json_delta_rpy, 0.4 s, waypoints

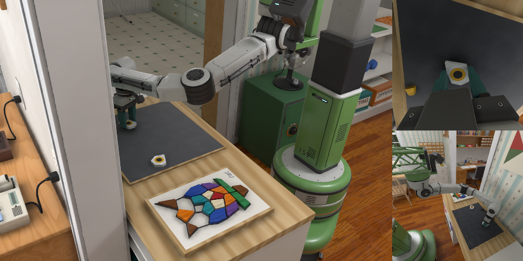R 809 -256 44, 0 0 -100, -90 -44 0, 45. Base. Camera 1259 920 818, -46 -70 -55, -84 54 3

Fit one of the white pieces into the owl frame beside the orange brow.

{"arm": {"position": {"x": 4.9, "y": 67.0, "z": 28.0}, "rotation": {"roll": 0.2, "pitch": 0.1, "yaw": 18.1}, "grip": 0.42}}
